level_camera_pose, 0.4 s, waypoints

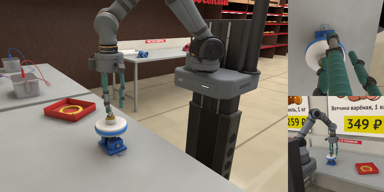R -121 297 712, 0 100 0, 24 0 97, 57. Base. Camera 444, 0 34 94, 100 -1 0
R470574428500600500524500597057 B500500500

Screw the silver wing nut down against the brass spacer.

R478574421500600500524500597056
